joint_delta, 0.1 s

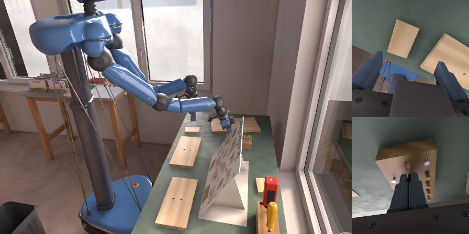R joints -7 40 49 -10 -68 27, 737 -178 853, 37 -12 -92, 32 95 0, 6. L joints -28 27 87 0 -114 28, 524 -23 927, 0 0 -100, 0 -100 0, 94. Torso joints 695. Base. Camera 363 -1434 1648, 4 89 -46, 100 -7 -6

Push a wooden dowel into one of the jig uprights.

R502488547505464494494
